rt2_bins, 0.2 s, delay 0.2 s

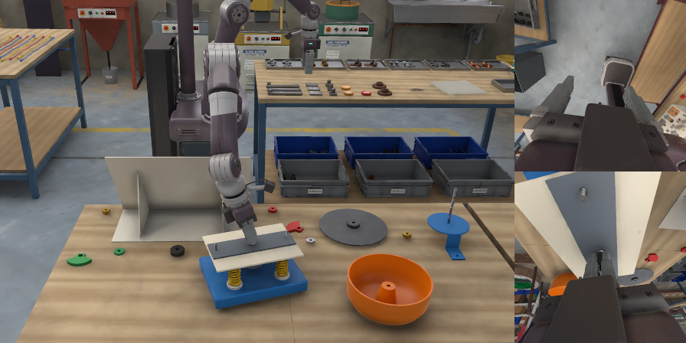R 143 -642 142, 30 9 -95, -28 96 0, 10. L 399 300 333, 0 0 -100, 0 -100 0, 94. Base. Camera 96 -1803 914, 5 89 -45, 100 -4 2

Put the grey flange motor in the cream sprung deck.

0 128 128 128 128 128 128 196 128 128 128 128 128 128 0 128 128 128
